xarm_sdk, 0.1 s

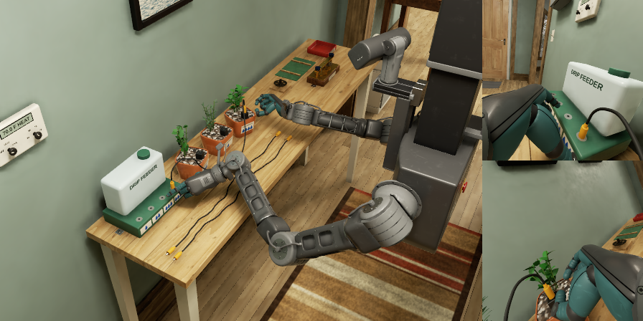R 738 -291 131, 83 39 -41, 49 -85 19, 12, tips 18 28 106, 18 66 108, 7 43 74, -10 40 66. L 741 196 77, 75 4 -66, -10 -98 -17, 72, tips 15 12 123, 15 -106 123, 7 -43 74, -10 -40 66. Base. Camera -135 1182 1239, 42 -66 -63, -85 -53 -2
right.set_servo_cartesian([737.6, -291.2, 130.5, 155.2, -63.4, 52.7])
right.set_gripper_position(106)
right.move_thumb(17.9, 27.8, 106.4)
right.move_index(17.7, 66.2, 107.8)
right.move_middle(6.6, 43.5, 73.7)
right.move_ring(-10.1, 40.1, 65.8)
left.set_servo_cartesian([740.6, 196.4, 77.1, -165.8, -47.1, -16.4])
left.set_gripper_position(634)
left.move_thumb(14.9, 12.1, 123.0)
left.move_index(15.3, -105.6, 123.4)
left.move_middle(6.6, -43.5, 74.2)
left.move_ring(-9.9, -40.3, 65.7)
base.move(0.0, 0.0, 0.0)

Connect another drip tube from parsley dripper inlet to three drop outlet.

right.set_servo_cartesian([726.0, -295.3, 132.6, 154.9, -54.8, 56.4])
right.set_gripper_position(107)
right.move_thumb(18.1, 27.3, 106.7)
right.move_index(17.7, 66.1, 107.8)
right.move_middle(6.6, 43.5, 73.0)
right.move_ring(-10.4, 40.3, 65.3)
left.set_servo_cartesian([724.0, 205.2, 82.0, -163.0, -40.2, -24.8])
left.set_gripper_position(633)
left.move_thumb(14.8, 12.4, 123.3)
left.move_index(15.4, -105.8, 123.3)
left.move_middle(6.6, -43.5, 74.3)
left.move_ring(-9.8, -40.3, 65.8)
base.move(-0.1, 0.2, 0.0)
